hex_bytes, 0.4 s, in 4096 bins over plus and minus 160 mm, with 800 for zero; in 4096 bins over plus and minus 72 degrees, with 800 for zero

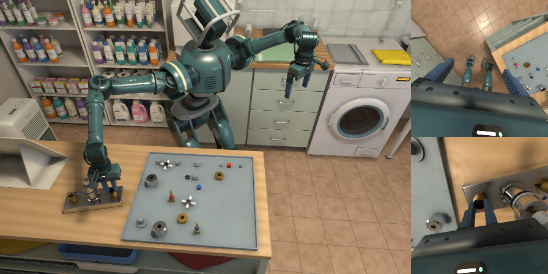R -396 905 691, 1 100 1, -99 1 -14, 20. L 361 645 984, 0 100 0, -75 0 -66, 110. Base. Camera 1837, -1 68 74, 100 2 0

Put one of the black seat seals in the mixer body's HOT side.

8047FD7FD7F87F7800ABA800800800800800800000800800800
